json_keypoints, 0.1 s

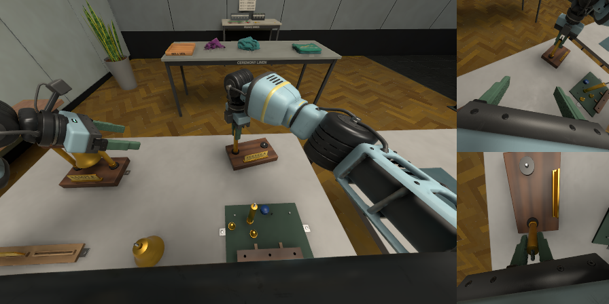R 631 -56 956, 0 0 -100, -93 -36 0, 19. L 488 262 1086, 53 -55 -65, -72 -70 1, 90. Base. Camera 164 -3 1367, 67 -3 -74, -4 -100 0
{"right": {"points": [630.6, -55.8, 1075.7, 648.8, -48.6, 955.7, 612.7, -62.7, 955.6]}, "left": {"points": [425.3, 328.7, 1163.1, 448.9, 224.1, 1086.2, 527.8, 300.6, 1085.0]}, "base": [0.0, 0.0, 0.000]}

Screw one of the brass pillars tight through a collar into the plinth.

{"right": {"points": [631.2, -57.4, 1075.7, 649.3, -58.7, 955.8, 613.8, -54.8, 955.7]}, "left": {"points": [425.5, 328.3, 1163.1, 449.1, 223.8, 1086.1, 528.0, 300.2, 1084.9]}, "base": [-0.2, 0.1, 0.000]}
